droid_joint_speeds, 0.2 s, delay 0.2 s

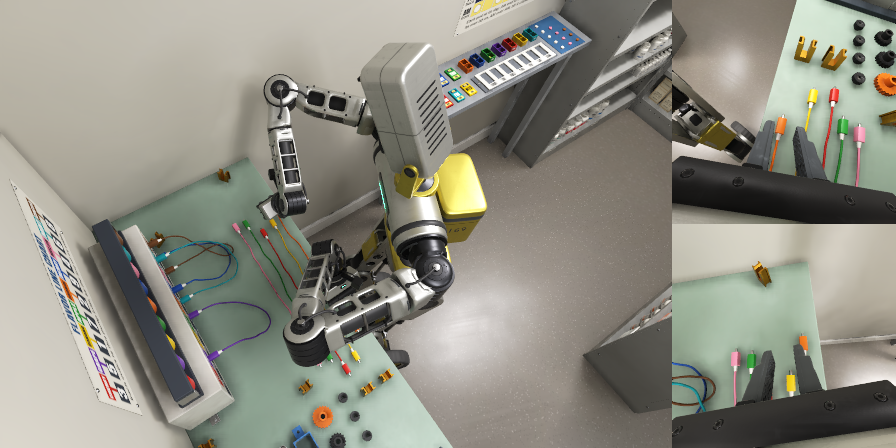R joints 99 22 -120 118 -113 99 -25, 401 -173 100, 35 -54 -77, -84 -55 0, 25. L joints 92 23 -122 130 -81 94 43, 196 193 71, -30 56 -77, 88 47 0, 25. Torso joints 457. Base. Camera 349 559 1277, -11 -47 -88, -99 14 5

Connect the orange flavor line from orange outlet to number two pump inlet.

[-0.10, 0.04, -0.05, -0.05, 0.00, 0.00, 0.15, 0.77, 0.00, 0.00, 0.00, 0.00, 0.00, 0.00, 0.00, 0.77, 0.000, 0.000, 0.000, 0.00]
